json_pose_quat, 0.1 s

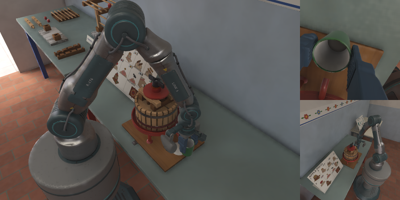R 411 -223 92, 0 0 -100, -100 -8 0, 56. Base. Camera -19 -646 904, 40 63 -66, 84 -55 -2
{"arm": {"position": [0.411, -0.223, 0.092], "rotation": [0.000, -0.736, 0.677, 0.003], "gripper": 0.056}, "base": [0.000, 0.000, 0.000]}

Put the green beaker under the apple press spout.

{"arm": {"position": [0.411, -0.222, 0.070], "rotation": [0.001, -0.736, 0.677, 0.000], "gripper": 0.053}}
